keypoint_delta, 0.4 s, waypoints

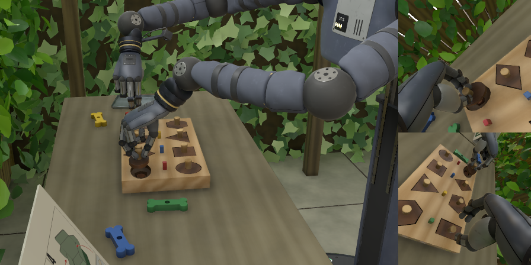R -169 491 1315, 0 100 0, 3 0 -100, 29, tips 14 25 124, 23 69 125, 6 69 125, -10 41 66, -22 39 59. L -132 512 1050, -5 100 -3, 100 5 4, 5, tips 15 -37 124, 24 -60 126, 6 -55 125, -10 -42 56, -22 -42 51. Base. Camera 594, 0 40 92, 100 -1 0

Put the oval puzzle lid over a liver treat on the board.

R500500500500500505500500496t500500500i500500500m500500500r500500500l501500500 L507515494487500511499499508t501490497i499507498m500502499r500500500l500500500 B500500500
